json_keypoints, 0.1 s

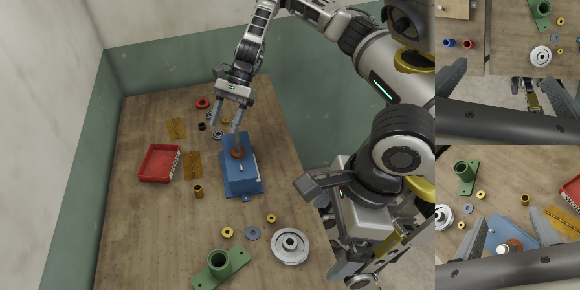R 464 -156 1010, 53 47 -71, 67 -74 1, 59. L 387 310 1168, 27 -7 -96, -26 -97 0, 110. Base. Camera 543 540 1648, -5 -70 -71, -97 21 -14
{"right": {"points": [400.4, -212.0, 1095.1, 437.1, -126.5, 1009.5, 490.2, -185.6, 1010.2]}, "left": {"points": [355.4, 318.2, 1283.3, 370.7, 247.0, 1167.9, 404.0, 372.7, 1168.0]}, "base": [0.0, 0.0, 0.000]}

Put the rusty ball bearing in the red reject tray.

{"right": {"points": [368.4, -220.2, 1064.8, 409.3, -136.0, 979.8, 459.3, -197.7, 979.8]}, "left": {"points": [355.5, 318.0, 1283.3, 370.8, 246.8, 1167.9, 404.1, 372.5, 1168.1]}}
